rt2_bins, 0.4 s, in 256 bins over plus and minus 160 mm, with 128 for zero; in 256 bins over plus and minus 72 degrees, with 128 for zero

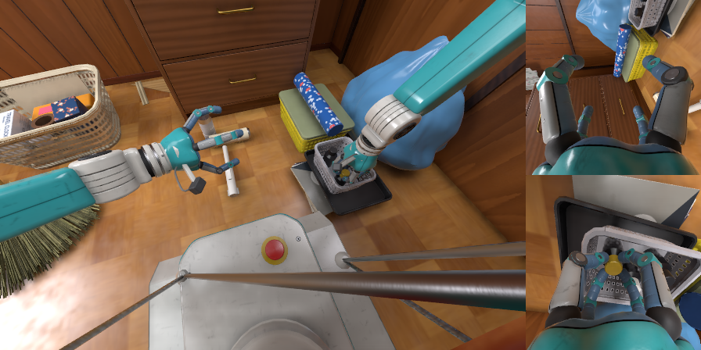R 326 -338 117, 1 0 -100, 86 -51 1, 24, tips 0 -18 122, 18 0 123, 0 19 123, -19 0 123. L 420 -20 281, 33 -91 -24, -72 -8 -68, 100, tips 0 57 123, 57 0 123, 0 -57 123, -57 0 123. Camera 146 -20 576, 47 -15 -87, -30 -95 0

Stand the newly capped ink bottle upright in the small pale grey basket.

0 128 128 137 128 128 128 175 128 123 128 134 128 128 128 135 128 121 128 128 128 128 128 128 128 128 52 128 128 128 128 128 128 128 128 128 128 128 128
